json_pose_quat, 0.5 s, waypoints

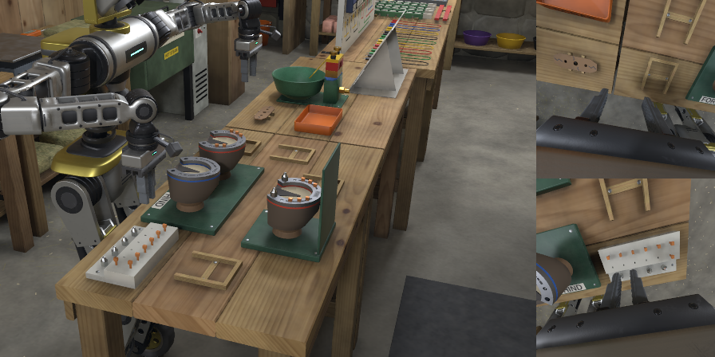R 296 -357 1004, 0 0 -100, -4 -100 0, 17. L 300 390 1063, 0 0 -100, -7 -100 0, 60. Base. Camera 864 -1457 1653, -23 87 -44, 96 27 2
{"right": {"position": [0.296, -0.357, 1.004], "rotation": [0.001, -1.000, 0.022, 0.002], "gripper": 0.017}, "left": {"position": [0.300, 0.390, 1.063], "rotation": [0.001, -0.999, 0.035, 0.000], "gripper": 0.060}, "base": [0.000, 0.000, 0.000]}

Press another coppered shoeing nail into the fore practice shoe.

{"right": {"position": [0.276, -0.466, 0.945], "rotation": [-0.001, -1.000, 0.021, 0.001]}, "left": {"rotation": [0.002, -0.999, 0.035, 0.000]}}
